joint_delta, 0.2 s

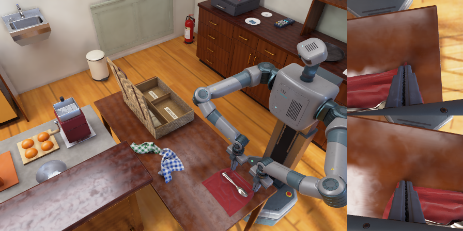R joints 85 17 -115 115 73 -68 102, 453 -26 15, 0 0 -100, -1 100 0, 2. L joints 90 33 -124 123 -111 62 -85, 453 156 13, 0 0 -100, 0 100 0, 2. Torso joints 784. Base. Camera 1258 499 1403, -39 -58 -71, -82 57 -1

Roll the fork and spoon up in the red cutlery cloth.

R498499497496501498498499 L498499498498499501500502 B500500500
